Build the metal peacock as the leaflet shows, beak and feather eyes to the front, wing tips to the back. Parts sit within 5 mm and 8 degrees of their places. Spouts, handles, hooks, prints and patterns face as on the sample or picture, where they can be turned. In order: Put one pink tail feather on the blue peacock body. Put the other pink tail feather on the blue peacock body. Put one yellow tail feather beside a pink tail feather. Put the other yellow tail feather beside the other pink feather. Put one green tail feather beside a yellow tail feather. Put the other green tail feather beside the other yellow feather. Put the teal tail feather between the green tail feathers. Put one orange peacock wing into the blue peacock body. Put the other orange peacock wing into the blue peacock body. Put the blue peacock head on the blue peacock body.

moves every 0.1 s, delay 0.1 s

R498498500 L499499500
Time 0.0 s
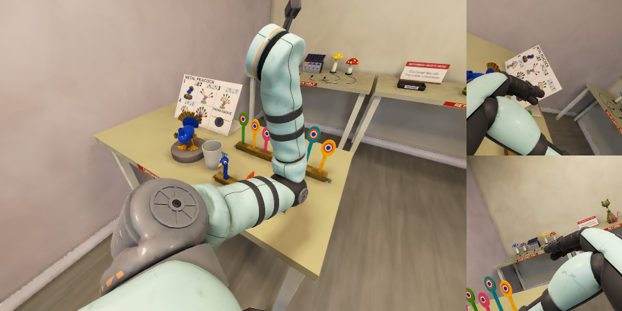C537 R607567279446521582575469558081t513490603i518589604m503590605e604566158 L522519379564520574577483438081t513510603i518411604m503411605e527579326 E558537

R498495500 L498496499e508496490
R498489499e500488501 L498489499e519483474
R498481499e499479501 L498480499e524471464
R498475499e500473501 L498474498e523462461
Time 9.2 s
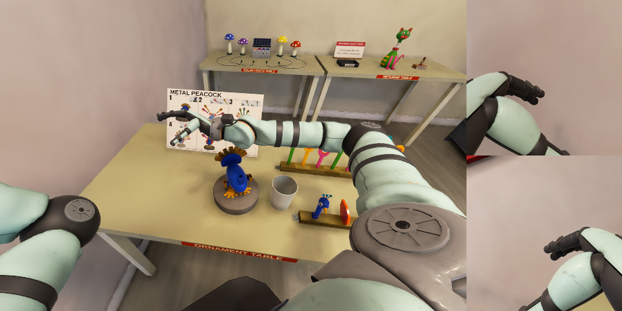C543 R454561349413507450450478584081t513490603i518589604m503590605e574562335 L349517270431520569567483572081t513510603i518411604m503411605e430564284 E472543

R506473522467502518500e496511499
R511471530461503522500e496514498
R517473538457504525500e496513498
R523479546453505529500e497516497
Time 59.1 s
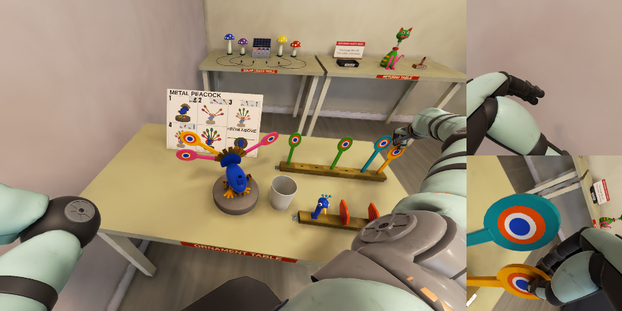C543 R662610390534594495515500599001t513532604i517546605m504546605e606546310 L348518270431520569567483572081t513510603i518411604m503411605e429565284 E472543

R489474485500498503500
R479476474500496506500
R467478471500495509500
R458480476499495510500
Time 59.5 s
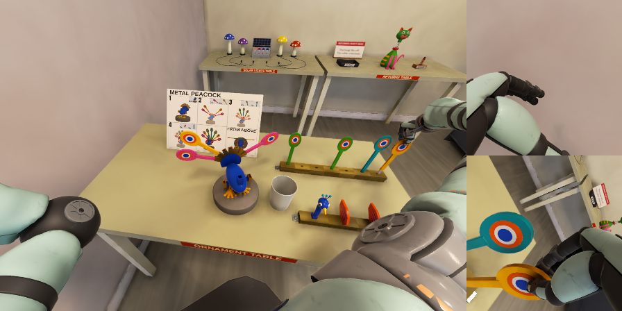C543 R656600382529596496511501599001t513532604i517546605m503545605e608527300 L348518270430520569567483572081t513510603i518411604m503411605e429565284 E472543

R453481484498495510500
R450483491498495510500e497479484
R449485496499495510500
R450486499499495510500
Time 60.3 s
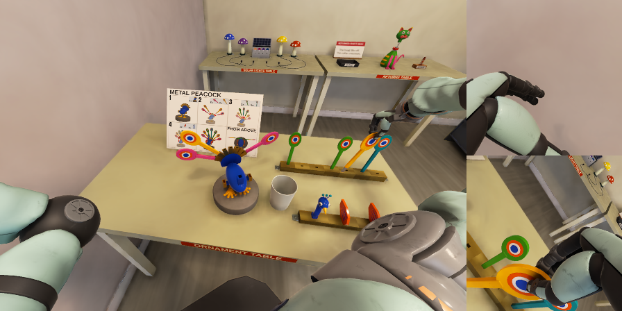C543 R613588378504600496495505600001t513532604i517546605m503545605e605511291 L349517270430520569567483572081t513510603i518411604m503411605e429564285 E472543

R449487506500496509500
R449488507500496509500
R449488508499495509500
R450488508499495508500
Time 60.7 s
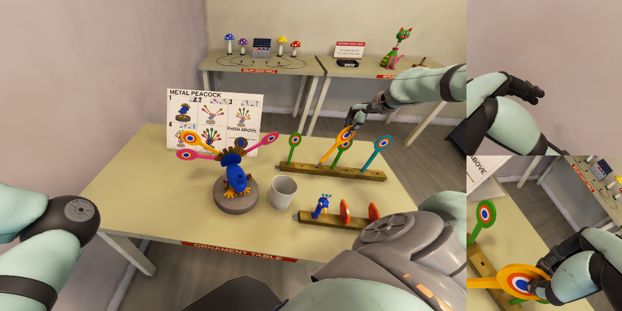C543 R594584381493600495489504599001t513532604i517546605m503545605e604510293 L349517270430520569567483572081t513510603i518411604m503411605e430564285 E472543

R451488508500495508500
R450488508500496509500
R450488509500496509500
R450488510500495508500
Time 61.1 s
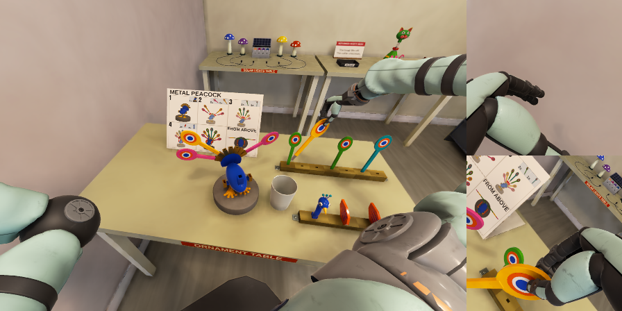C543 R572579385482598493482504598001t513532604i517546605m503545605e605515297 L349517270430520569567483572081t513510603i518411604m503411605e430564285 E472543

R451488512500495508500
R453489514499496509500
R456491516500496509500
R461496517500496507500
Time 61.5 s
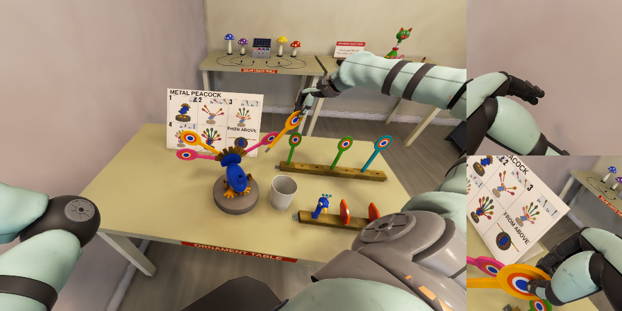C543 R550574391471595490475503597001t513532604i517546605m503545605e606533308 L349517270431520569567483572081t513510603i518411604m503411605e430564285 E472543

R469501512500497505500
R479506503
R489506497
hold
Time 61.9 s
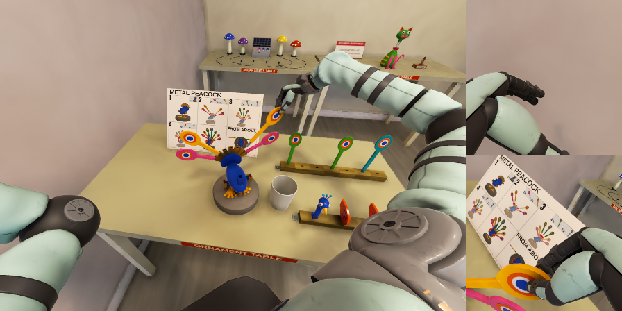C543 R536576396464593488470501596001t513532604i517546605m503545605e600545317 L349517270431520569567483572081t513510603i518411604m503411605e430564284 E472543

hold
hold
hold
hold
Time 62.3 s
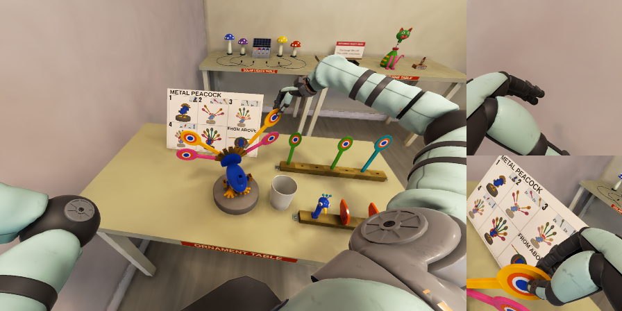C543 R536576396464593488471501596001t513532604i517546605m503545605e600545318 L349517270430519569567483572081t513510603i518411604m503411605e430564285 E472543

hold
R500499498
hold
hold
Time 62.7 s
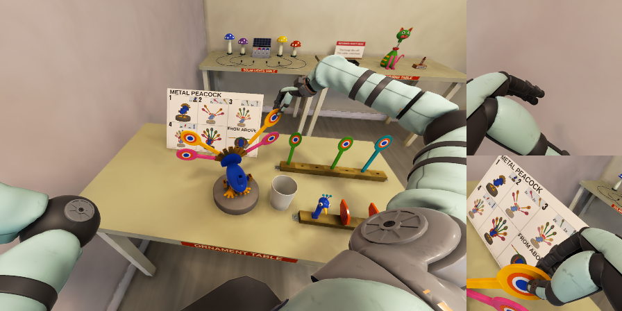C543 R536577396464593488471501596001t513532604i517546605m503545605e600545318 L349517270431520569567483572081t513510603i518411604m503411605e430564284 E472543

hold
hold
R498498499503498501500
R497498499505496502500e501509500
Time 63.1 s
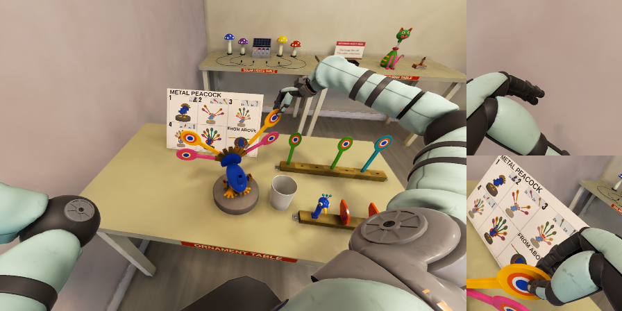C543 R536577396464593489469499595001t513532604i517546605m503545605e600545318 L349517270431520569567483572081t513510603i518411604m503411605e430564284 E472543

R496499498505496502500
R497500498504497501500
R498499498502498501500
R498499498501499501500
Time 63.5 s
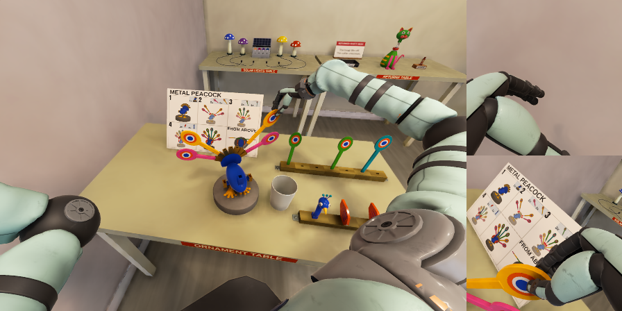C543 R534577396462592492465493593001t513532604i517546605m503545605e601548317 L349517270431520569567483572081t513510603i518411604m503411605e430564284 E472543

hold
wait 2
R499499498
R498501498
R497502498
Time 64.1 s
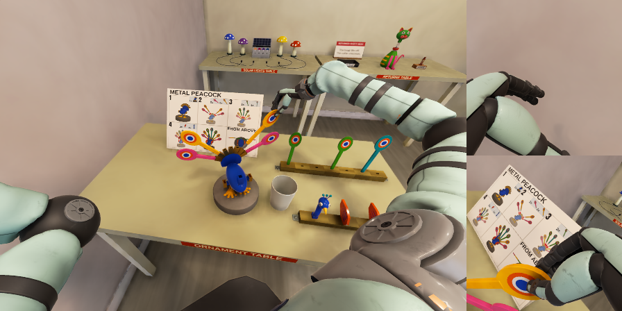C543 R534578396462592493465493593001t513532604i517546605m503545605e601548317 L349517270431520569567483572081t513510603i518411604m503411605e430564284 E472543

R496502497
hold
hold
hold
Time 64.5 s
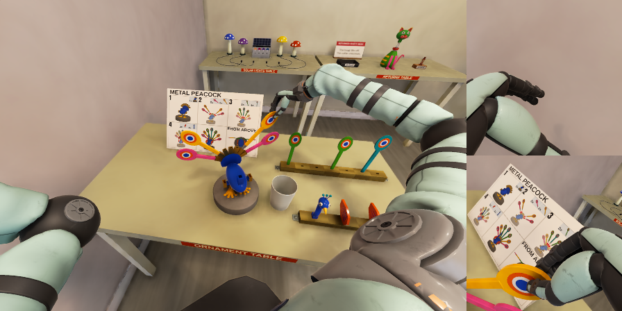C543 R533579396462592493465493593001t513532604i517546605m503545605e601549317 L349517270431520569567483572081t513510603i518411604m503411605e430564284 E472543

hold
hold
R500498498
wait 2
R497501497
R494505496
R492506496
R493505496
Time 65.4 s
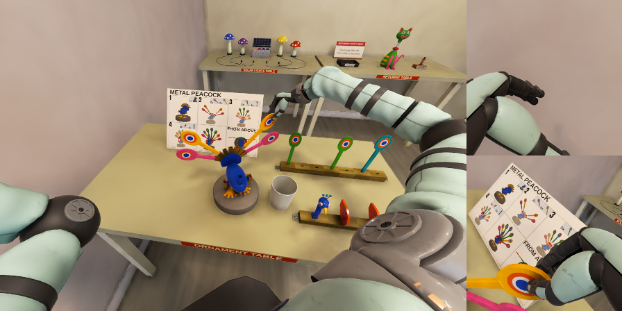C543 R531581395462592493465493593001t513532604i517546605m503545605e600550318 L349517270431520569567483572081t513510603i518411604m503411605e430564284 E472543

R496502497
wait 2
Rt500509497i500494498m500496498
Rt500503499i500498499m500499499
Rt500499500i500501500m500501500
